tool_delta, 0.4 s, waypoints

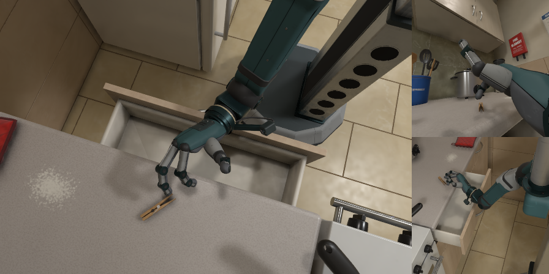R -42 500 28, -24 27 -93, -71 -70 -2, 0, tips 109 59 54, 20 33 103, 4 71 126. Camera 1445, 0 97 24, 100 0 0

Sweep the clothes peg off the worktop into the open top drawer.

R494495507505499506501t500500501i500500500m500501499
